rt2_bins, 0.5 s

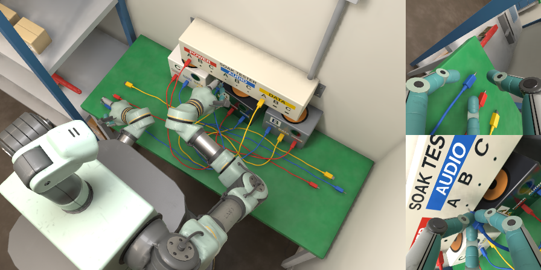R 561 71 225, 86 9 -50, -50 -5 -87, 5, tips 0 -6 146, 11 5 146, -13 5 146. L 313 406 44, -4 82 -58, -3 58 82, 44, tips 0 30 146, 26 -15 146, -26 -15 147. Base. Camera 60 -323 1372, 27 26 -93, 63 -77 -3

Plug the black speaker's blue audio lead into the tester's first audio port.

0 135 129 128 128 128 128 255 128 128 128 128 128 128 128 128 128 128 128 128 128 128 128 176 128 128 128 128 128 128 128 128 128 128 128 128
